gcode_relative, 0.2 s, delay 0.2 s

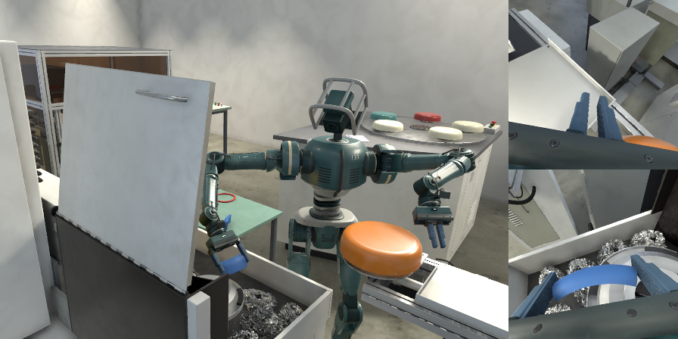R 466 -434 971, 60 51 -61, 66 -76 1, 107. L 620 211 1158, 77 -2 -63, -7 -100 -4, 13. Base. Camera 1692 -400 1747, -95 2 -32, 1 100 3

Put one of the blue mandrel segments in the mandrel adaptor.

T1 G91 G1 X17.4 Y-20.8 Z-7.5 A-5.1 B5.6 C1.7 S96.7
